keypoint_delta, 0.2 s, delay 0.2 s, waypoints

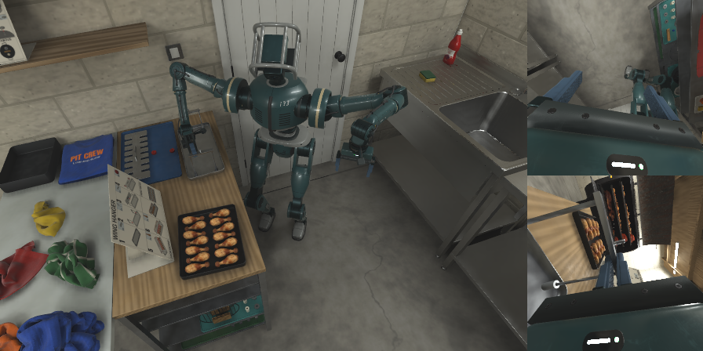R -401 1022 1110, 37 0 -93, 0 -100 0, 7. L 303 899 839, 0 100 0, -94 0 33, 110. Base. Camera 1998, -4 73 68, 100 6 0

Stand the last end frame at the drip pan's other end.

R498522504500481499500495501 L500500500 B500500500
